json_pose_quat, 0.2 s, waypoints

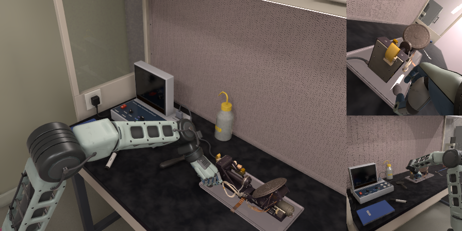R 791 -458 27, 12 -3 -99, -12 -99 1, 17, tips 14 18 91, 14 59 91, 5 37 58, -8 33 51, -18 34 46. Camera 63 -787 837, 69 46 -56, 56 -83 1
{"arm": {"position": [0.791, -0.458, 0.027], "rotation": [0.010, 0.996, -0.059, 0.061], "gripper": 0.017, "thumb": [0.014, 0.018, 0.091], "index": [0.014, 0.059, 0.091], "middle": [0.005, 0.037, 0.058], "ring": [-0.008, 0.033, 0.051], "little": [-0.018, 0.034, 0.046]}}

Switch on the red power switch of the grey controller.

{"arm": {"position": [0.784, -0.448, 0.048], "rotation": [0.045, 0.998, -0.021, 0.047], "gripper": 0.016, "thumb": [0.014, 0.019, 0.091], "middle": [0.005, 0.037, 0.061], "ring": [-0.008, 0.033, 0.054], "little": [-0.018, 0.034, 0.048]}}
